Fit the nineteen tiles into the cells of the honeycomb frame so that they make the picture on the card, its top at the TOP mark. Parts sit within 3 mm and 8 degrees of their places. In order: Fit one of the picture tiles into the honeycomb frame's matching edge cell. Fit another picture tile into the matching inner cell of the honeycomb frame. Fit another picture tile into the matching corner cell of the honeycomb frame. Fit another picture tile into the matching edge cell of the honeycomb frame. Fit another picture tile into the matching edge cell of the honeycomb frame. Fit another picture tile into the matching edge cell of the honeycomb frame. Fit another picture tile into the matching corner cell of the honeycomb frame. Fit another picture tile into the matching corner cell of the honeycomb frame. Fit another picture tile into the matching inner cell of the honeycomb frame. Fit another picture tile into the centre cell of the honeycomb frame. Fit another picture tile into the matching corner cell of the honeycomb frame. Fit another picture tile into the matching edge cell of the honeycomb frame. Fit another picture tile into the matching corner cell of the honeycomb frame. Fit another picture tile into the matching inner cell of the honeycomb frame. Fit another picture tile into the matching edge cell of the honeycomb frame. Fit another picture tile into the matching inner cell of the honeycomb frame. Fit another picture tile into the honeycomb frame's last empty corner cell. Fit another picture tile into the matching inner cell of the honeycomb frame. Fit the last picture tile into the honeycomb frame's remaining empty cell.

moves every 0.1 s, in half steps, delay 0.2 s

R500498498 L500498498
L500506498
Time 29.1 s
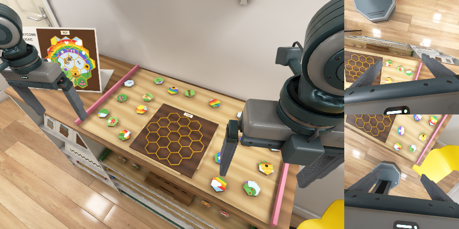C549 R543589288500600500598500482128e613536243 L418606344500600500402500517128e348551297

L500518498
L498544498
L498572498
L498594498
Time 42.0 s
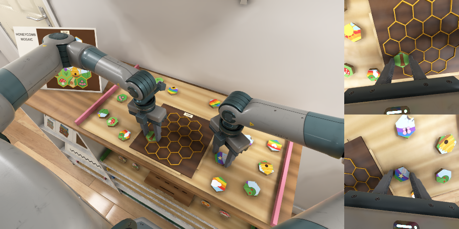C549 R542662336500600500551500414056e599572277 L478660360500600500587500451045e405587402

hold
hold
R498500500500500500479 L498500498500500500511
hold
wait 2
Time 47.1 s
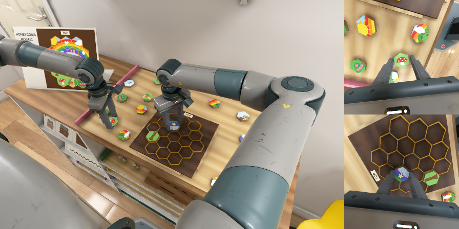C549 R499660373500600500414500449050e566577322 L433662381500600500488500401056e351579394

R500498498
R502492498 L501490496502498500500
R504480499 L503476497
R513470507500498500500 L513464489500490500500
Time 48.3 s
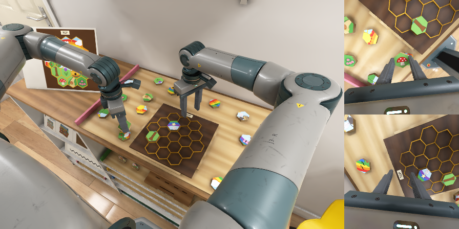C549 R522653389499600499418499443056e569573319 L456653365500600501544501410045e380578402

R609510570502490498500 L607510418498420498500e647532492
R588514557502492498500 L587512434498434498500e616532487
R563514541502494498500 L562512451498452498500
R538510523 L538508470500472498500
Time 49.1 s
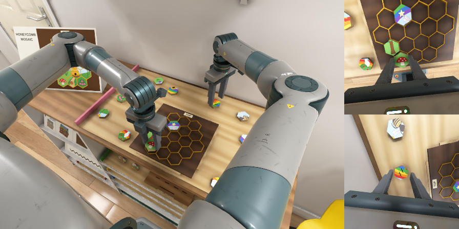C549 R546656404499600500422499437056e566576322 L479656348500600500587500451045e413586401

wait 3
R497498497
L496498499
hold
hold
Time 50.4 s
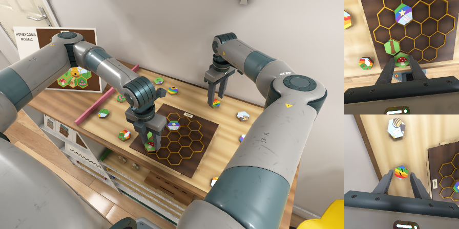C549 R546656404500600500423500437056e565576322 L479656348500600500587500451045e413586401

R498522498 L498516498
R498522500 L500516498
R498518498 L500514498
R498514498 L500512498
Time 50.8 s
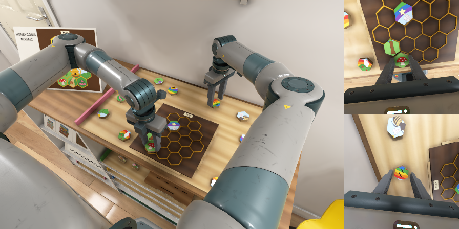C549 R546660404500600499423500437056e565578322 L479659348500600500587500451045e413587400

hold
hold
hold
R500498498 L500498498
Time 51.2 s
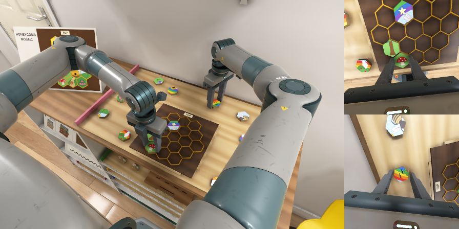C549 R546662404500600500423500437056e565579323 L479660348500600500587500451045e413588400

hold
hold
hold
R498498498502500500479 L500498498500500500511
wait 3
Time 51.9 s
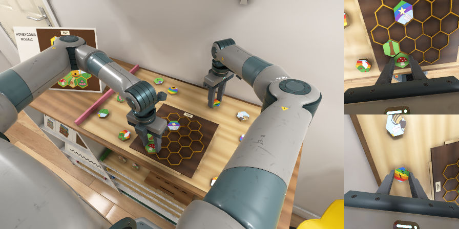C549 R546662404500600500423500437045e565579322 L479660348500600500587500451056e413588400

R498496498
R498486498 L496490499
R495472495 L494480501500500498500
R482460490500502500500 L479470512
R463456481 L461464526500502498500
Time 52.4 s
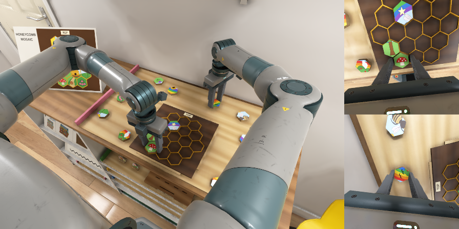C549 R546661405500600500423500437045e565578322 L479660348500600500587500451056e412588400

R435462469498506500500 L433468550
R409472459498506500500 L408476569500504500500
R390482451498508500500 L388486585e341472503
R379492446500508500500 L378492593
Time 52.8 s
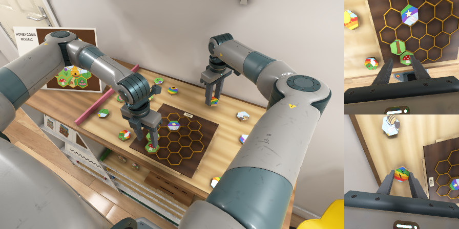C549 R539654401500600500421500438045e567574321 L471655354501600500587499450056e398584402

R375496443500510502500 L374496596502502502500
R376498441500510502500 L374500596502504502500
R376500441498510502500 L374500596
R378504442498510502500 L374504596500504500500e346482445
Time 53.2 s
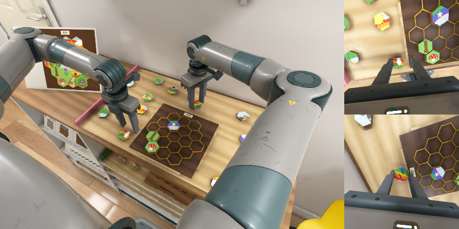C549 R521653394501600501419501442045e566573322 L454653368501600500586499449056e376580401

R383508445500508502500 L381508590
R397512450500508500500 L393512582
R419512459 L418514562502502500500
R445512471500504502500 L443512543
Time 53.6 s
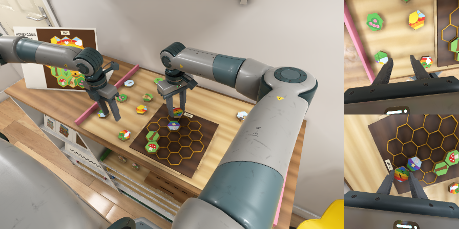C549 R500654385500600500415500447045e561573326 L432654385501600500585499447056e348578392

R469506483500502502500 L470506524
hold
hold
L498498498
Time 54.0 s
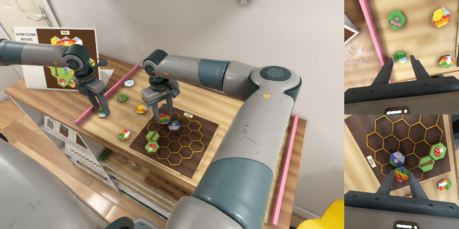C549 R489656379500600500414500449045e556575329 L420657394501600500584499446056e336577386

hold
hold
hold
hold
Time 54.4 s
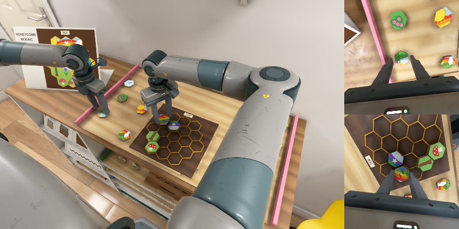C549 R488656379500600500414500449045e556575329 L420657394501600500584500446056e336577386

R502498498 L503498497
hold
L503498497
hold
hold
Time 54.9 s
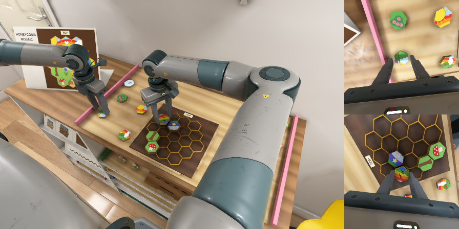C549 R489656379500600500414500449045e556575329 L420657394501600500584500446056e336577386

R503506497 L500506498
R503514497 L500514498
R503518497 L500520498
R500518498 L500520498500502502500
R500514498 L500516498
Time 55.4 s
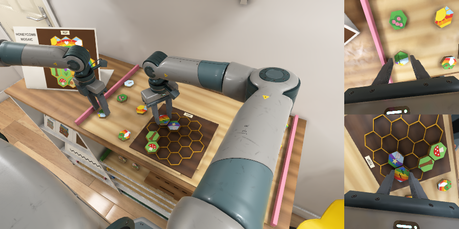C549 R489658379500600500414500449045e556576329 L420659394501600500584500446056e336578386

R500512498 L500512498
hold
L501502496
hold
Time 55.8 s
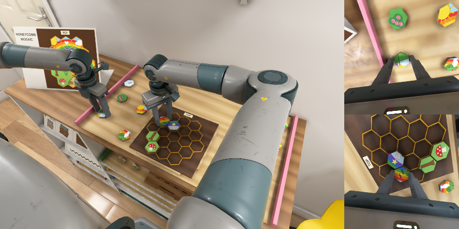C549 R489660379500600500414500449045e556578329 L420662394500600500584500446056e337579386

hold
hold
R501500496500500500511 L500498498500500500479
hold
hold
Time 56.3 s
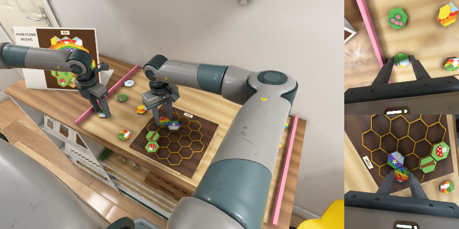C549 R489660379500600500414500449050e556578329 L420662394500600500584500446045e337579386

hold
R502490498 L503490497
R503480497 L503476497
R515468497500498500500 L512464491500510500500
R536464496500496500500 L527458481500526500500e525484516
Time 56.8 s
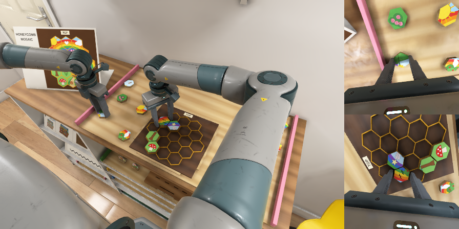C549 R489660379500600500414500449056e556577329 L420661394500600500584500446045e337579386

R567466495500492500500 L550460468500548500500e549484529
R600474492500488500500 L576470456500572500500e577490542
R630482488500486500500 L599480442500594500500e599494551
R655490488500482500500 L616488430500612500500
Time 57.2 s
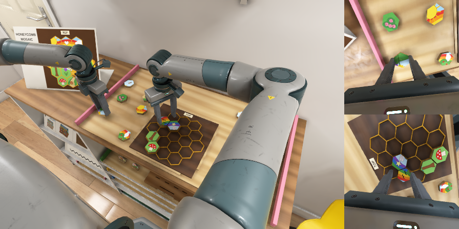C549 R496655379500600500416500446056e563574324 L425655391500600500573500432045e343577390

R669496487500482500500 L626494424500624500500
R675498486500480500500 L631498419500628500500
R675498486500480500500e574492418 L633498419500630500500e668504538
R675498486500480500500 L633498419500630500500e670498528
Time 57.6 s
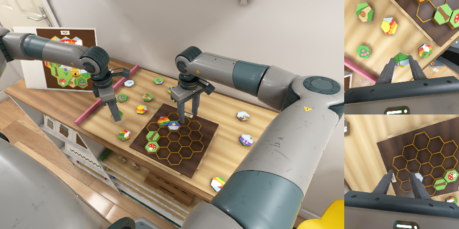C549 R522653377500600500422500438056e578573311 L445653380500600500515500401045e367577400

R677496487500480498500 L633498421498630498500e667498515
R677496487500480498500 L633498421498630498500e667496503
R677496487500480498500 L633498421498630498500
R675498486500480498500 L631498419500630498500
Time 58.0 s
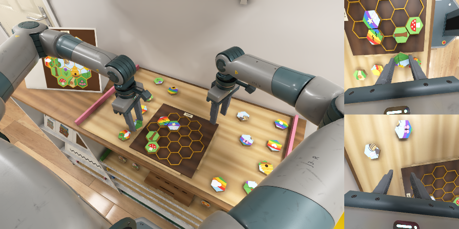C549 R552653376500600500430500429056e588572298 L468653367500600500442500418045e396576403

R673500486500480498500 L629500420500630500500
R671502487500480498500 L628502422500628500500
R658504489500482498500 L619504428500618498500
R638510490500484498500 L602510437500604498500
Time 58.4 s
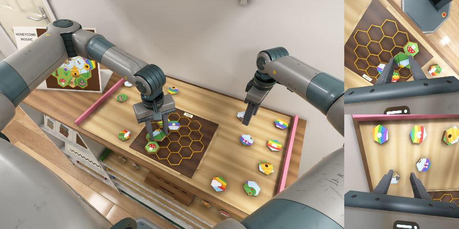C549 R582653374499600500438499421056e593572289 L491654354499600500402499482045e424576399

R607512491500488498500 L579512452500580498500
R571512496500490498500 L553512467498556498500
R541508499 L531508480498534498500
L513504489
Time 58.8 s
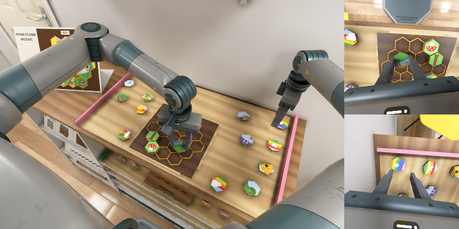C549 R605655372499600499446499416056e594575289 L508656344499600500408499539045e441577392

R504500499
hold
hold
hold
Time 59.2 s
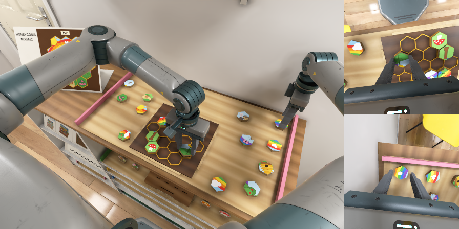C549 R609656372500600500448499415056e593575289 L511657342500600500413500549045e443577391

hold
hold
R494496499 L496498501
R492496500 L493498503
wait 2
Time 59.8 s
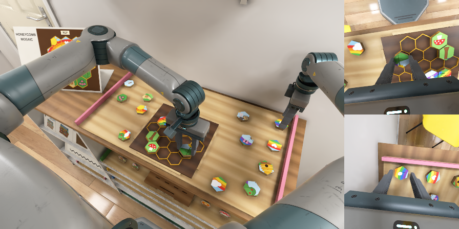C549 R609657372500600500447500415056e593575289 L511657342500600500412500548045e443577392

L496498499
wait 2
R498506500 L496504499502502500500
R498514502 L496512499
R498520502 L498516500
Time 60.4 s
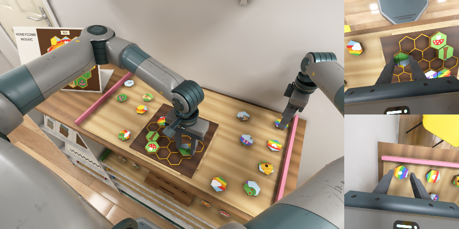C549 R609656372500600500447500415056e593575289 L510657342500600500412500548045e443577392

R498520500 L498516500
R496518499 L498514500
R496512499 L496510499
R496506499 L496506499
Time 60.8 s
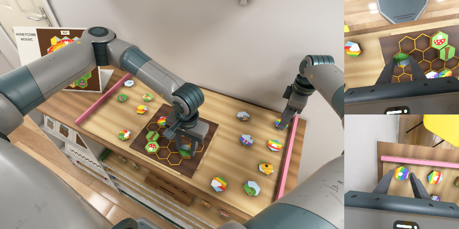C549 R609660373500600500447499415056e593577290 L510659342499600500413499549045e443579391

hold
hold
hold
R498498500500498498479 L498500500500500500511
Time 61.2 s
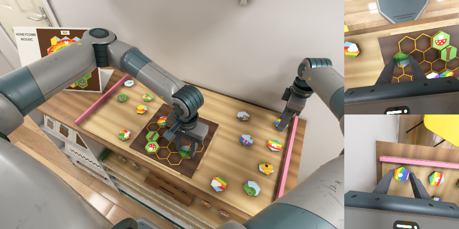C549 R609662373500600500447500415056e593578290 L510660342500600501413499549045e443580391

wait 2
R497496497500500500500
R497494497 L496496499
R494484499 L496486501
R490470498500502500500 L493474505e492478506
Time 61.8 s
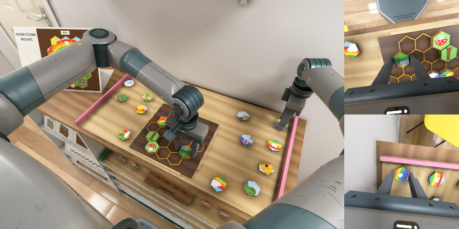C549 R609662373500600500448500415045e593578290 L510661342500600500413499549056e443580391

R470458495500504500500 L484466517500502498500
R446454492500508500500 L471464530500504500500
R409462487500514500500e508474483 L451470553498508500500
R379472483500518500500e507478487 L434478573500510500500
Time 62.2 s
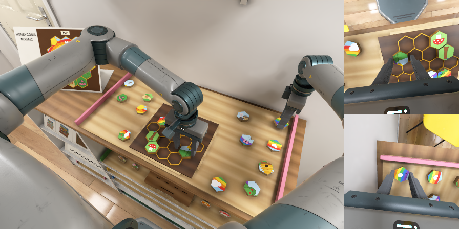C549 R606657372500600500447500415045e594575288 L509657344500600501413500550056e440576393

R353484481500522502500e503484495 L420486591500512500500
R341494478500524502500 L412494597500514500500
R335498477500526502500 L409496602500514500500
R333498477500526502500 L409496602500514500500
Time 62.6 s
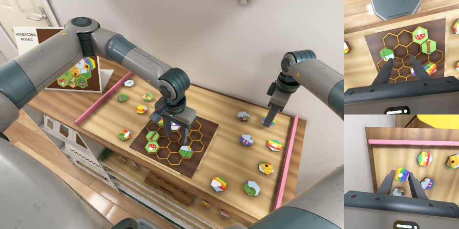C549 R586653370501600501438501422045e595572286 L498654357500600500416500555056e423573400

R332498474498528502500 L409498602500514500500
R331498476498528502500 L409500602500514502500e387490511
R331502476500526502500 L409502604502512502500
R333504477500526502500 L411504603502512500500
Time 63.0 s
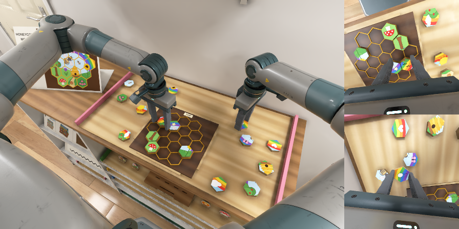C549 R559653366501600501426501432045e593571291 L483653374501600500421501562056e401572403

R349510478500524502500 L420508593502512500500
R369512481500520502500 L431512579500510500500
R403514484500514502500 L448514558500508500500
R435510489500510502500e474510533 L464512539
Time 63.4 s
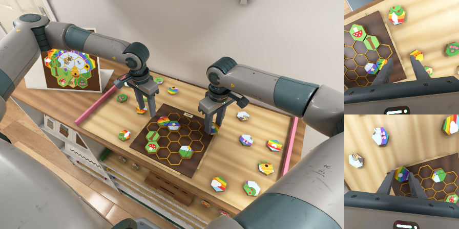C549 R531654363501600500417501444045e586573301 L469654391500600500426500568056e384572403

R465506492e483502521 L481508518502504500500
L492502508
hold
R500498498
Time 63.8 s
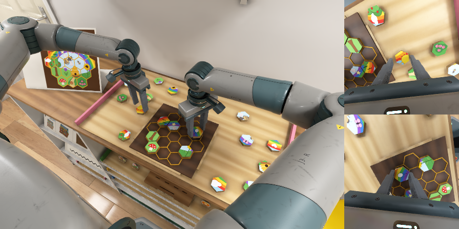C549 R520656361500600500414500449045e582574305 L463657398501600500428501570056e379572402

hold
hold
L501498496
hold
R503498497
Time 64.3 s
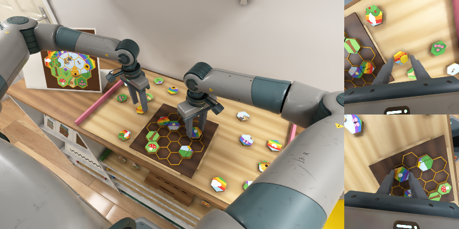C549 R520656361500600500414500449045e582574305 L463657398500600500429500570056e379572402

R505500497
hold
hold
hold
R498504498 L500506498
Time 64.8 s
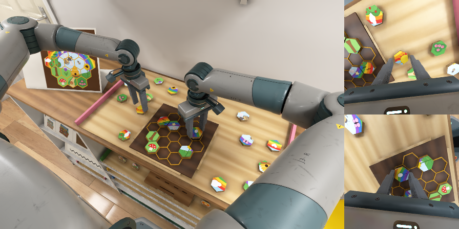C549 R521656361500600500414500449045e583574305 L463657398500600500429500570056e379572402

R498512498 L500514498500498500500
R500516498 L501520496
R500516498 L501522496
R500514498 L501518496
R498510498 L500514498
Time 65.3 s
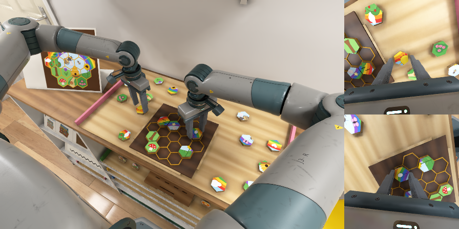C549 R521658361500600500414500449045e583575305 L463659398500600500428500569056e380574402

R498506498
hold
R500500498
hold
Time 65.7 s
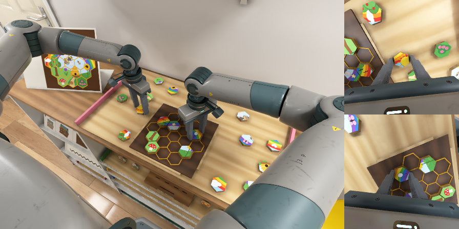C549 R521660361500600500414500449045e583576305 L463662398500600500428500569056e380575402

hold
hold
hold
L503498497
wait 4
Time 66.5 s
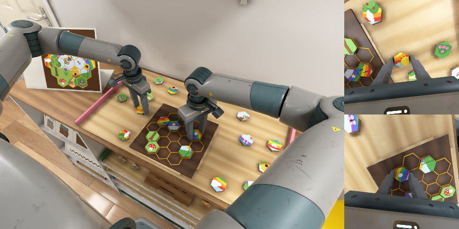C549 R521660361500600500414500449045e583576305 L463662398500600500428500569056e380575402

R500500498500502500511 L500498498500500500479
hold
hold
hold
hold
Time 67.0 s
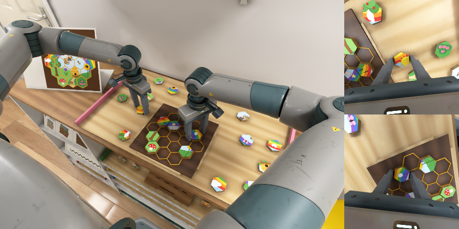C549 R521661361500600500414500450056e583576305 L463662398500600500428500569056e380575402

hold
R499492496 L501490496
R499480494 L501478496
R504470484502506500500 L510464494500498500500
R509462467502518500500 L523456491500496500500
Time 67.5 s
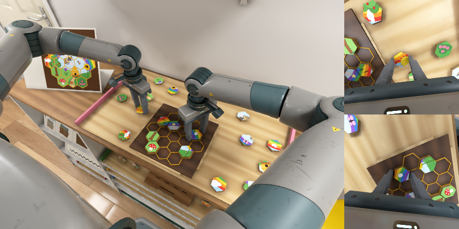C549 R521660361500600500414500450056e583576305 L463662398500600500428500569045e380575402

R518466438500532500500 L543460483500492502500
R529474410500548500500 L563470475500488502500
R536486387498560500500 L581480469502484500500e587488505
R540492376500568500500 L592490465502482500500
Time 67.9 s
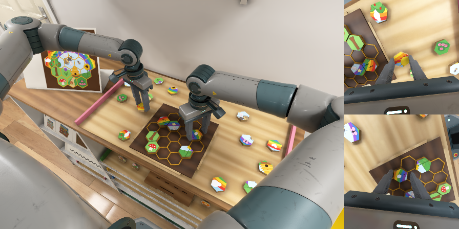C549 R523654355500600501408500460056e588573298 L468655396500600500426500567045e386572403

R540498368500572500500e554504395 L594496464502480500500
R541500366498572500500e551502391 L594500464500480498500
R537506371498570502500e546504387 L590504465500482498500
R533512382498564502500 L583512468500484498500
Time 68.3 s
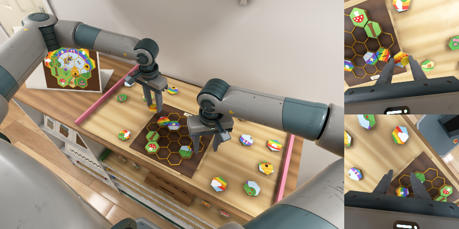C549 R530653334500600501400500499056e598573281 L483653391499600500419499559045e403571403

R526514403498552500500 L569512475500486498500
R518514430498538500500 L549512482500490498500
R510510457498522500500 L527508490500494498500
hold
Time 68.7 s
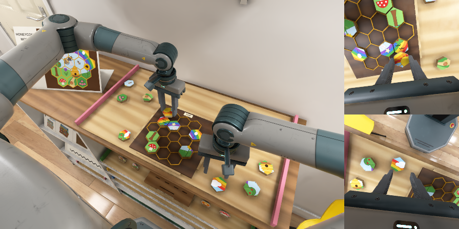C549 R535655317500600501405500531056e602575267 L496655386499600500414499551045e414572402

L500502498
R498498498
hold
L498498498
